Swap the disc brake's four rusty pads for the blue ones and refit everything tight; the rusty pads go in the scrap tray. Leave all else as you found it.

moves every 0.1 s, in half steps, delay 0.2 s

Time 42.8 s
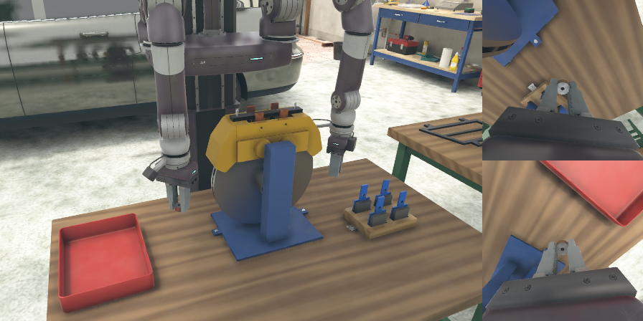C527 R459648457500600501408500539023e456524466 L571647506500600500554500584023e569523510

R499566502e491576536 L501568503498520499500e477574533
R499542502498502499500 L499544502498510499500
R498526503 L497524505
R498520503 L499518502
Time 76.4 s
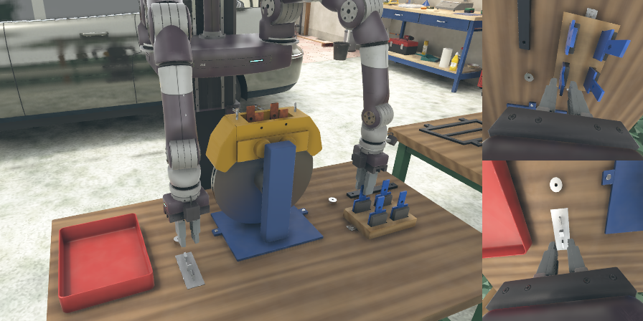C527 R470643433500600499586500551022e460523464 L589647489500600500539500408024e573524510

R518390526502462501500
R519392524502462501500
R519390524502462501500
R519390524502462501500
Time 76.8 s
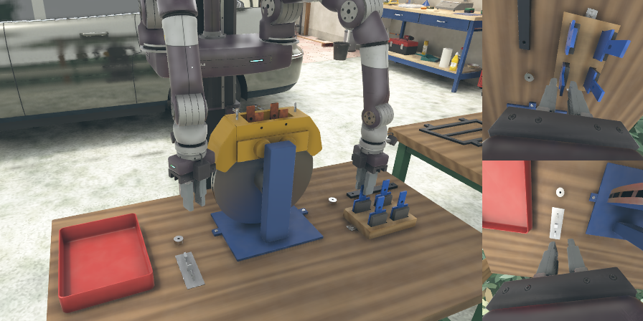C527 R474620437500600499569501572022e462501470 L589647489500600500539500408024e573524510

R520390525502462501500
R521392528502462501500
R525396533502462501500
R532400541502460501500
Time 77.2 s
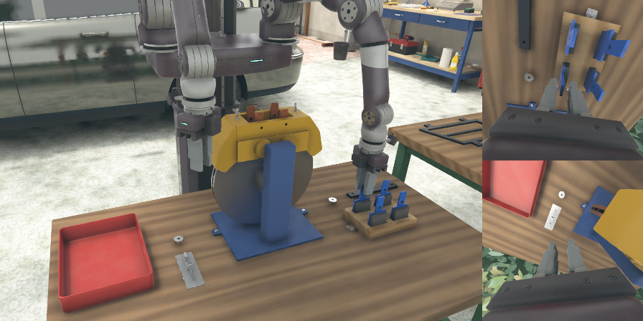C527 R478597442500600499547501588022e462483481 L589647489500600500539500408024e573524510

R541408550502458501500
R551422561503456499500
R560436568503456499500
R567454577502458501500
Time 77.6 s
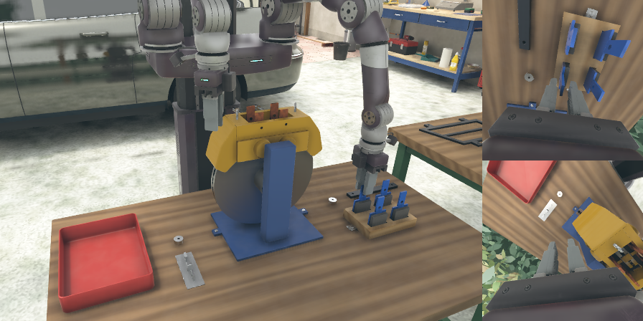C527 R487578452500600499519501598022e463470494 L589647489500600500539500408024e573524510

R569472582502460501500
R573484587503462499500
R576492586503466499500
R574498585501468498500
